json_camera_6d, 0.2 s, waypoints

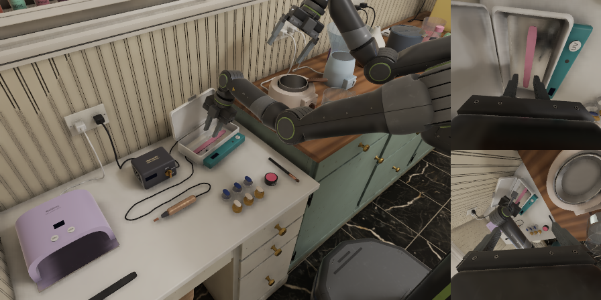R 192 -318 965, -51 76 41, 84 35 41, 110. L -52 -70 1098, -34 74 58, 74 59 -31, 32. Camera 758, -1 -74 -67
{"right": {"position": [0.192, -0.318, 0.965], "rotation": [-0.163, -0.551, 0.818, 0.843, 0.353, 0.406], "gripper": 0.110}, "left": {"position": [-0.052, -0.070, 1.098], "rotation": [0.573, -0.328, 0.751, 0.745, 0.591, -0.311], "gripper": 0.032}}

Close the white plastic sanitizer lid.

{"right": {"position": [0.192, -0.318, 0.964], "rotation": [-0.154, -0.547, 0.823, 0.848, 0.354, 0.394], "gripper": 0.110}, "left": {"position": [-0.075, -0.171, 1.032], "rotation": [0.563, -0.394, 0.726, 0.691, 0.707, -0.151], "gripper": 0.032}}
